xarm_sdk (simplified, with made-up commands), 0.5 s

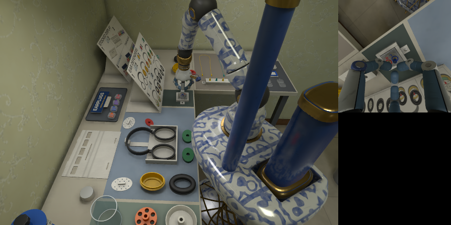R 506 9 61, 1 0 -100, 3 100 0, 12, tips 0 -15 132, 12 7 132, -12 7 131. Base. Camera -355 527 843, 65 -32 -69, -45 -89 0
arm.set_servo_cartesian([505.9, 9.2, 61.2, -179.8, 0.5, 178.1])
arm.set_gripper_position(75)
arm.move_thumb(0.0, -15.3, 132.2)
arm.move_index(12.1, 7.0, 131.7)
arm.move_middle(-11.7, 6.8, 131.5)
base.move(0.0, 0.0, 0.0)

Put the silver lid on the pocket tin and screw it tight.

arm.set_servo_cartesian([506.0, 9.3, 60.7, -179.8, 0.4, 178.1])
arm.set_gripper_position(448)
arm.move_thumb(0.0, -54.0, 148.4)
arm.move_index(44.6, 26.0, 148.7)
arm.move_middle(-45.3, 26.0, 148.5)
